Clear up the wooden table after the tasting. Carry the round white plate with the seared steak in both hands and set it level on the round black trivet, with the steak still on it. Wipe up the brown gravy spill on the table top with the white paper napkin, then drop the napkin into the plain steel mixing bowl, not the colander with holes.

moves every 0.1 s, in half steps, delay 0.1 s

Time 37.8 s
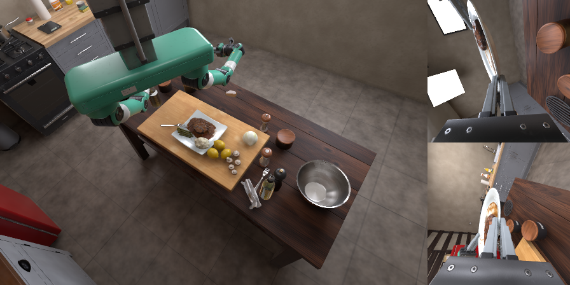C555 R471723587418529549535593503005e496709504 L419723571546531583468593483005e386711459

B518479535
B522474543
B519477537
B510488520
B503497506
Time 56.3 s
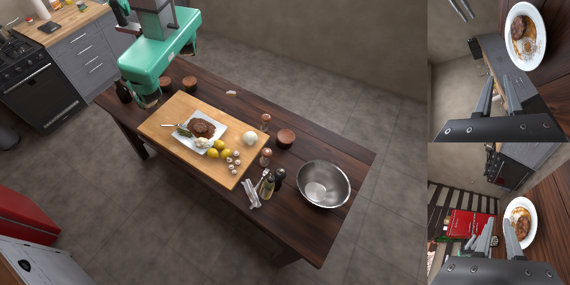C555 R376752655406532488529593523022e442731604 L336751599486533593488593466022e380741493

R500442500e500442500 L500442500e500442500
R500444500e500442500 L500444500e500442500
R500444500e500442500 L500444500e500442500
R500442500e500442500 L500442500e500442500
R500442500e500442500 L500442500e500442500
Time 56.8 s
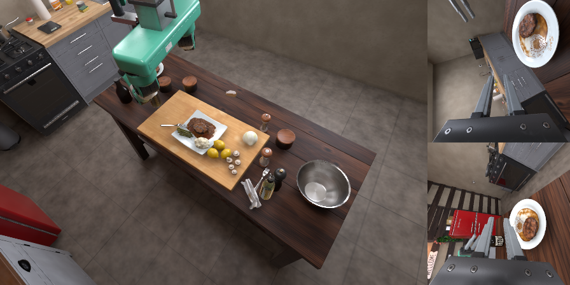C555 R376740655406532488529593523022e442719604 L336740599486533593488593466022e380729493

R500442500e500442500 L500442500e500442500
R500442500e500442500 L500442500e500442500
R500442500e500442500 L500442500e500442500
R500442500e500442500 L500442500e500442500
R500444500e500442500 L500444500e500442500
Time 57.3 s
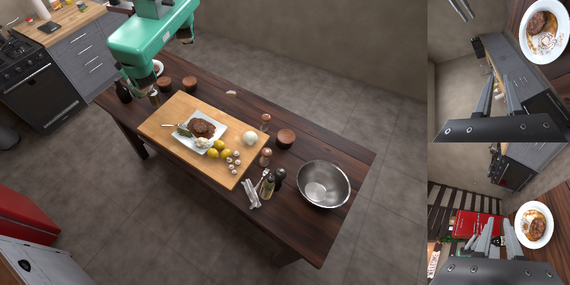C555 R376728655406532488529593523022e442707604 L336728599486533593488593466022e380717493

R500442500e500442500 L500442500e500442500
R500442500e500442500 L500442500e500442500
R500442500e500442500 L500442500e500442500
R500444500e500442500 L500444500e500442500
R500442500e500442500 L500442500e500442500
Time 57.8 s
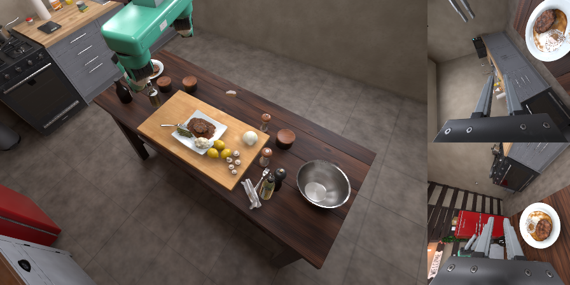C555 R376716655406532488529593523022e442696604 L336716599486533593488593466022e380705493

R500442500e500442500 L500442500e500442500
R500444500e500442500 L500444500e500442500
R500450500e500442500 L500450500e500442500
R500460500e500448500 L500460500e500448500
R500470500e500460500 L500470500e500460500
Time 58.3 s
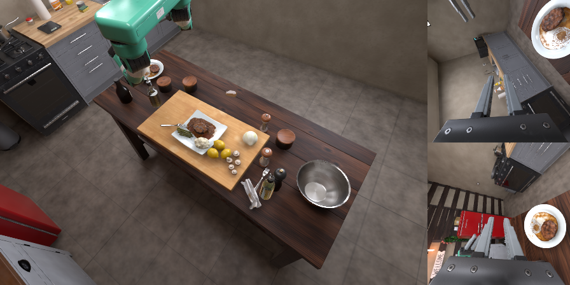C555 R376705655406532488529593523022e442684604 L336705599486533593488593466022e380694493

R500480500e500474500 L500480500e500476500
R500488500
hold
hold
hold
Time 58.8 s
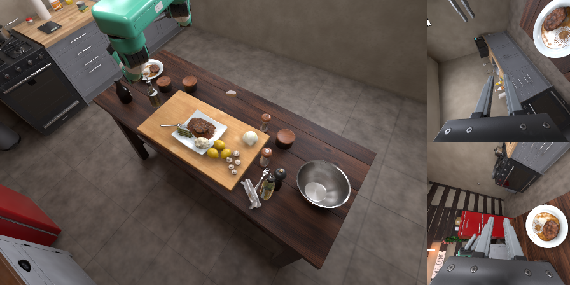C555 R376702655406532488529593523022e442678604 L336702599486533593488593466022e380689493

hold
B499502502
B495505507
B490509514
B485514521
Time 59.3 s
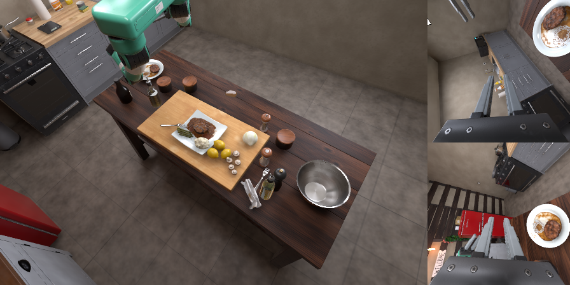C555 R374702653406532486528593523022e441678603 L335702597484533593488593465022e380688491

B480518528
B474523535
B470526542
B466530548
B462533554
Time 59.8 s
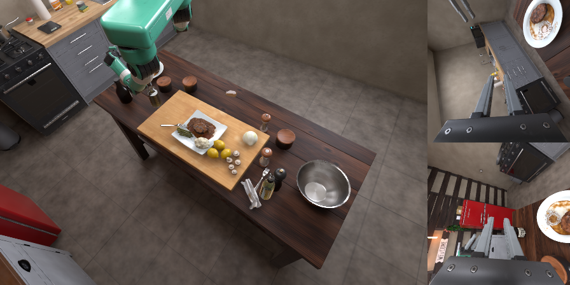C555 R363702629409532475525593527022e437678590 L331702569473533591493593464022e389688472

B457536559
B454539563
B451541567
B449543570
B447545573
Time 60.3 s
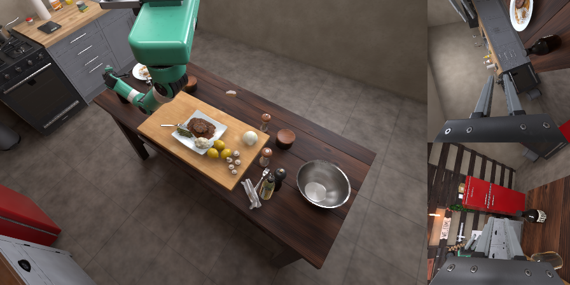C555 R351702584417532454518593532022e431678563 L334702517453533582501593463022e411688438

B445546575
B443546577
B443547578
B443547578
B443547577
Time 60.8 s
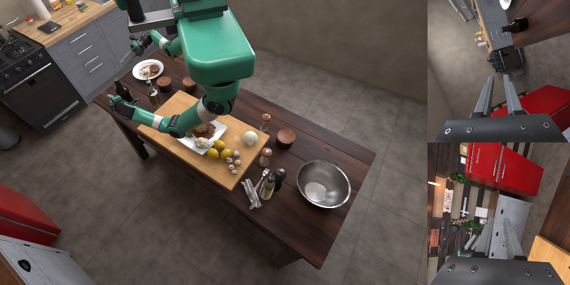C555 R351702525433532433509593536022e433678529 L353702457432533565511593465022e449688402

R502500501 B444546576
B446545574
B448543571
B450541568
B453539565
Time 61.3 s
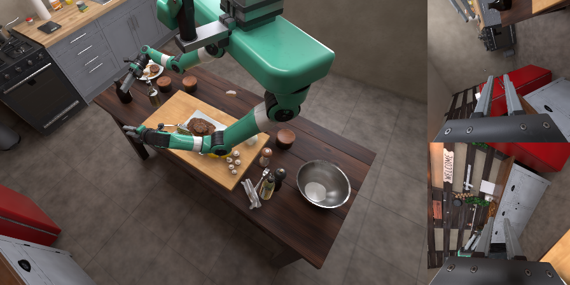C555 R367702471454532417499593537022e445678497 L387702406417533544520593470022e495688379

B457537560
B461534555
B465531550
B469528544
B473524537
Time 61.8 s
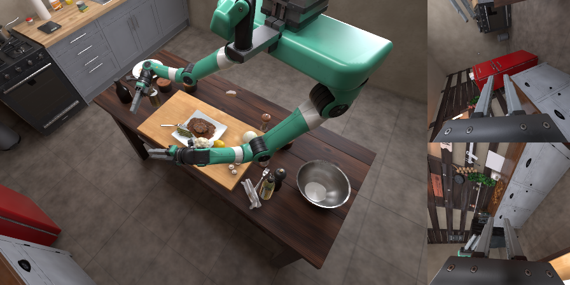C555 R388702434472532409491593536022e460679475 L422702375409533526526593475022e534688371

B478520531
B483515524
B489511517
B494506510
hold
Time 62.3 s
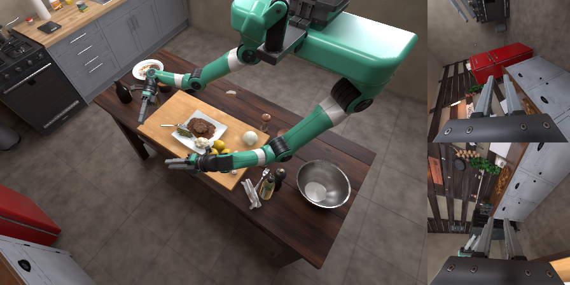C555 R400702419481532407488593535022e469679465 L439702363407533517529593477022e554689370

hold
hold
hold
R497490473491502505500 L513506475492496501503
R493480441482502510503 L526512447484492501506
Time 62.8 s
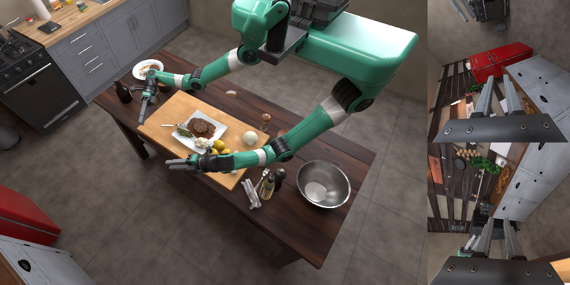C555 R400702419481532407487593534022e470679464 L439702363407533517529593477022e555688370

R494466401468504517500 L548522412472488499500
R494452375456508521506 L566526389464484500504
R502440356446514521500 L583530371457480498500
R510434349438520517503 L595530364454478495504
R521436356432526506500 L605526363451476493500
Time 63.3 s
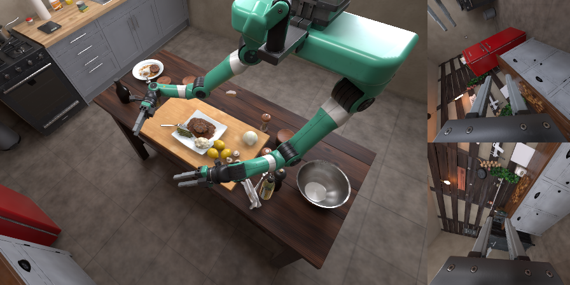C555 R399694396474505403477597511031e473684456 L451706343406535500532586461036e562693368

R529448368430530494503 L615524366453476491504
R536474388433534478500 L624522373451474487500
R541504408439534464503 L630518380452474484504
R549544426448532448500 L637512386452472483500
R557578436460528438503 L643508392453472480504
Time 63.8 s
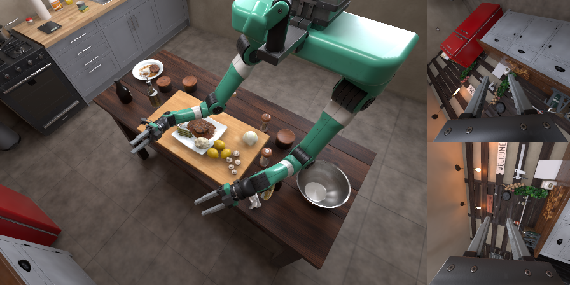C555 R405686372453467418484595472037e489696441 L475711317411537473546566441044e577701368

R568612445474522431500 L649504403454472477500
R578634450486516427500 L654502412456472477505
R588646455495510428500 L659496421457472474500
R597648461502504430504 L663492428457470472503
R605646467507498434500 L665486440460470469500
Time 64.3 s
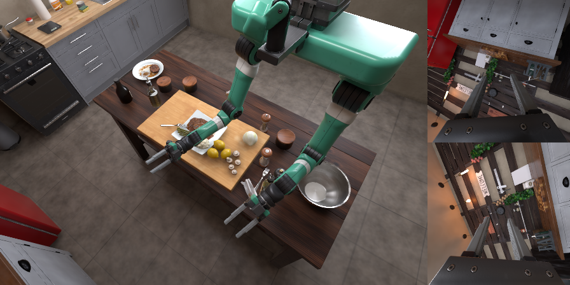C555 R419710361430485430523587457044e509704439 L505711298425537446566538435056e591705373

R612642470510492437500 L663484451462470469503
R622638473514490440500 L650482462469472470500
R630636479517486444503 L630482473474474473500
R636626483517484446500 L604484482480480477500
R642618488519480449500 L578488488483484482500
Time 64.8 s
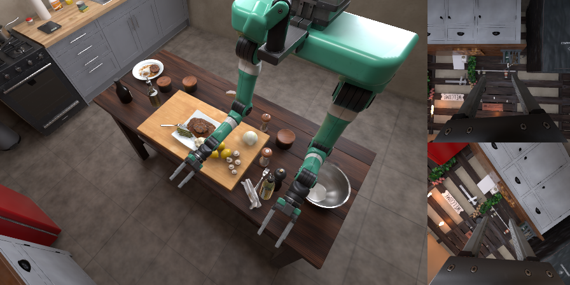C555 R443738356434520427560573466047e521706444 L535708290444536425582508443059e601707383

R644608494519478451500 L549492494
R647600499520476453503
R652592505521474455500
R654584511519472458500
R656576519519472458500
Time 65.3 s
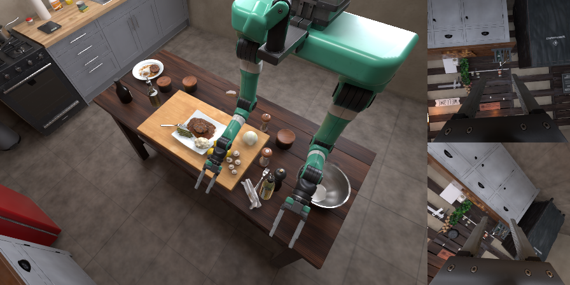C555 R471759356457549424584552485050e527707451 L543707289451534420585500448059e603707387

R657568527519470458500
R660560535519468458500
R660554541520468459504
R658544548519468462500
R651536552519468462500
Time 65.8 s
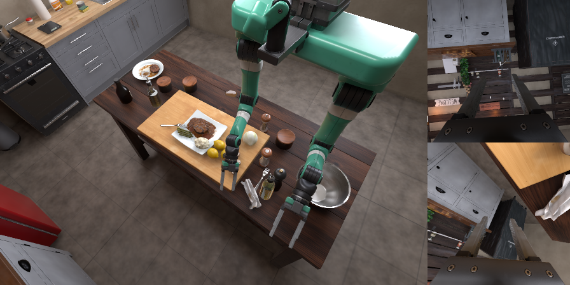C555 R503772362489567427596526509050e531707459 L543707289451534420585500448059e603707387

R634526552516470467500
R613518548513472470500
R588510540509478478500
R565506531507484483500
R540502518505490490500
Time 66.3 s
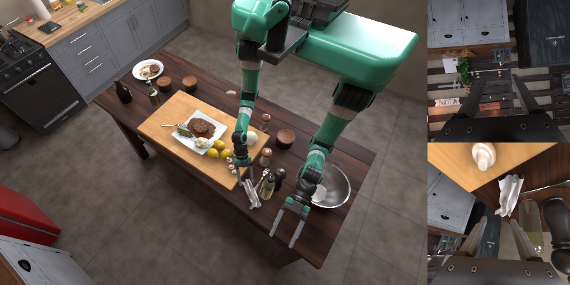C555 R527777372516574435596504528054e532705466 L543707289451534420585500448059e603707387

hold
hold
R502500499499498498500
hold
hold
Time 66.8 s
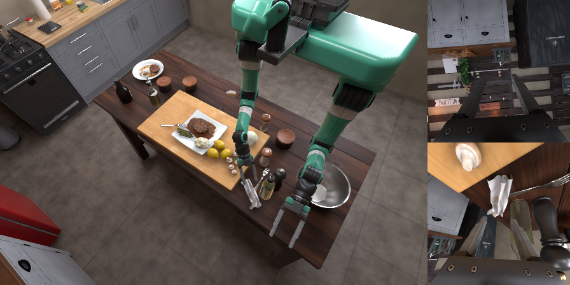C555 R531777374521574436595500532054e532705467 L543707289451534420585500448059e603707387

hold
hold
R501516491503500501500
R505534484507500502500
R507554472510500503500
